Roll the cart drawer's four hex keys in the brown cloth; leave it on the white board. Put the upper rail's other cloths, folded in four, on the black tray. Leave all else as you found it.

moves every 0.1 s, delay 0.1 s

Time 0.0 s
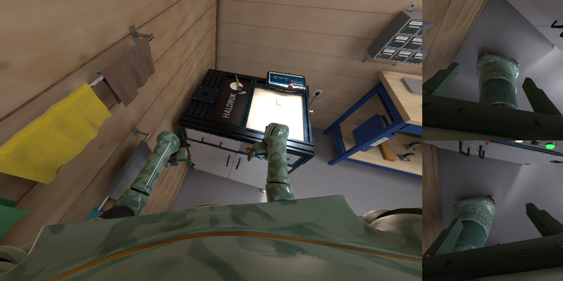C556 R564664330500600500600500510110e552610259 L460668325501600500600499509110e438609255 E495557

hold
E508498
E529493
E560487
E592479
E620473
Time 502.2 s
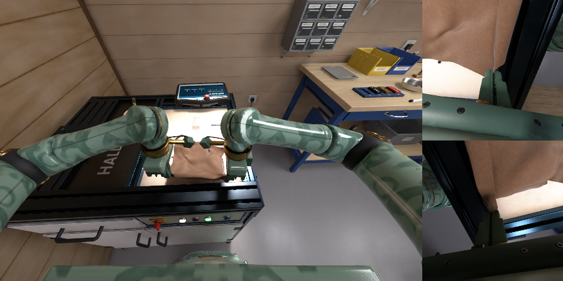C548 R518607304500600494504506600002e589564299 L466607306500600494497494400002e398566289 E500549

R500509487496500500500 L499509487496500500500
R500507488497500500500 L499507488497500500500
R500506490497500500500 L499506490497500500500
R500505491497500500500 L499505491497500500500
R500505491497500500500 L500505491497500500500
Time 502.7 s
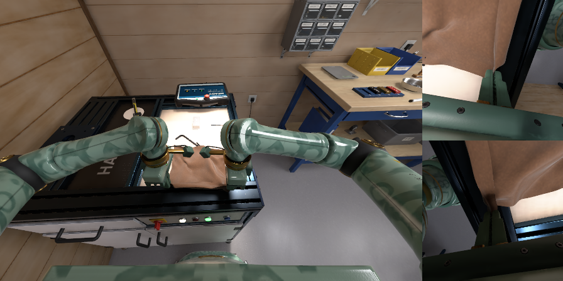C548 R517612298499599487503513599002e589568297 L465611299500599487497487401002e396569287 E500549

R501505491497500500500 L500505491497500501500
R501504492497500499500 L500504491497500501500
R500502495 L500502495
R500501498499500500500
hold
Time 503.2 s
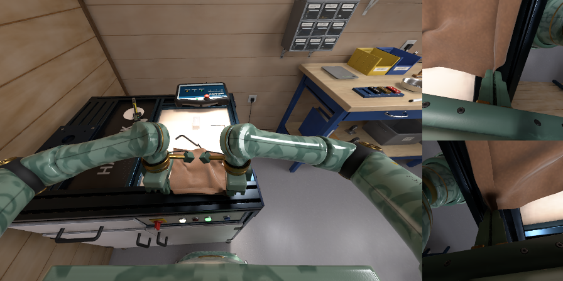C548 R517614294500599483503517599002e589570296 L465613296499599483497483401002e396570286 E500549

hold
R500499498500500500509 L499500497500500500509
R500499496500500500520 L499500495500500500520
R500500495 L500499495
R500499495 L500498496
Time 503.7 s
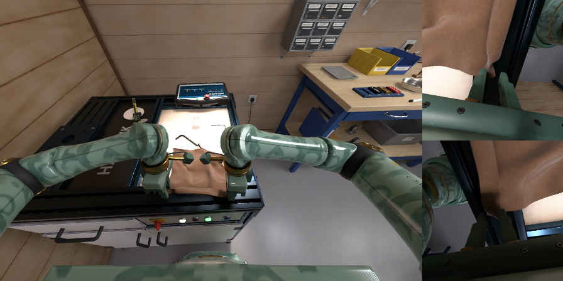C548 R517614293499599483503517598022e589570296 L465613295499599483497483401022e396570286 E500549

R500494496502500500500 L500494496501500500500
R500489497504500500504 L500490497503500500504e499497501
R500488497504500499500 L500488497505500500500
R500488499504500499503e498492505 L500488499505500500500
R497490513504500500500e496495504 L501490514504501500500
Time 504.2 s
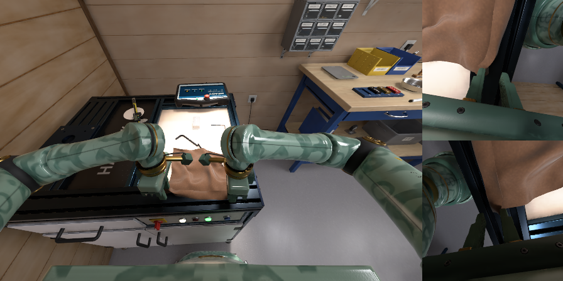C548 R517610292500599487503513599026e589567297 L465610293499599487497487401026e395569286 E500549

R495493528503500500503e494495504 L502493528502501500505
R495494535503500500500e493495504 L503494535502500500500
R495494536503500500500e492496505 L502494535503500500503
R495494535503500500500e491497505 L502494534503500500500
R494494534503500500505e490497504 L503494534503500499503
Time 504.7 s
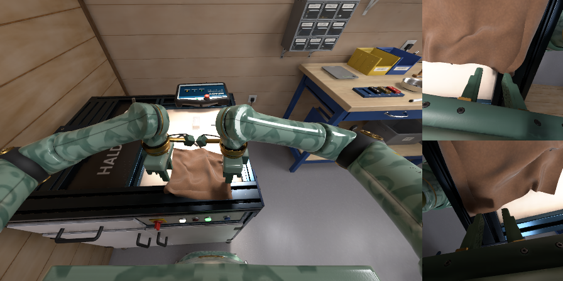C548 R515605307500600494503506600032e586564300 L466605309499600493497493400034e398566290 E500549

R494494535504500500500e489497504 L502494535504500500500
R494494535504500500503e488498504 L502494534504500500503
R495494535503500500500e487498504 L502494534503500500500
R495494533503500500500e487498504 L502495532503500500500
R497496520 L501497520
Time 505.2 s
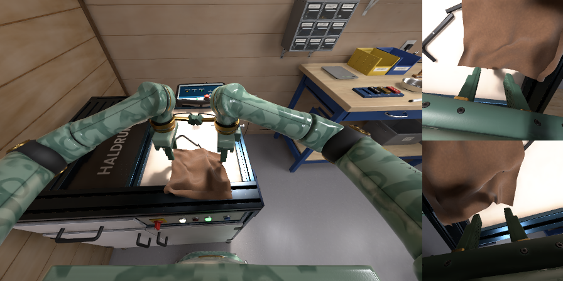C548 R512603327501600498503502600040e579562302 L467602328500600498496498400040e405565295 E500549

hold
R499499500
hold
R500500500501500500496 L501500502501501500497
R501501499 L503504510501507500500
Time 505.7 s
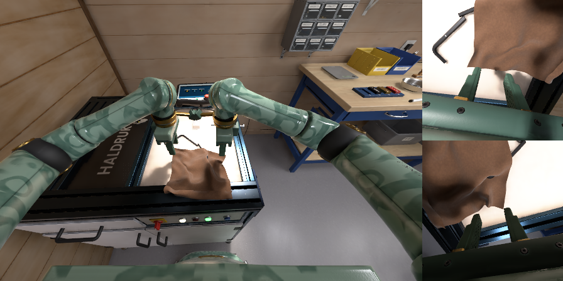C548 R511602330501600500503500600040e576562303 L467602331500600500496500400039e407565296 E500549

R502502498500500500494 L505507519500514500496
R503503498 L506508523500517500500
R503503499500500500496 L506509523500517500497
R502503499 L506509523501517500500
R502503498500500500496 L506509523501518500497e525513502
